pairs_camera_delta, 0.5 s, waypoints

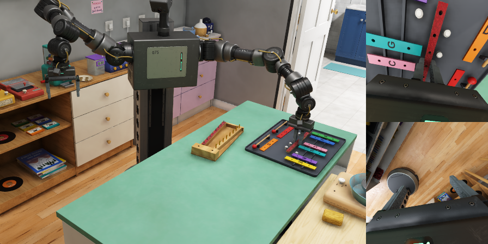R -524 -120 1689, -5 90 44, -95 9 -29, 110. L 558 93 1874, -5 90 44, -79 -30 53, 15. Base. Camera 1688, 5 -90 -44

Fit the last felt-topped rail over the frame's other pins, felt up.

R: position x=+0 y=+0 z=+1 rotation rx=+0.0 ry=+0.0 rz=+0.0 | L: position x=-56 y=-74 z=-37 grip=-15 | base forward=+0 left=+0 turn_left=+0.1
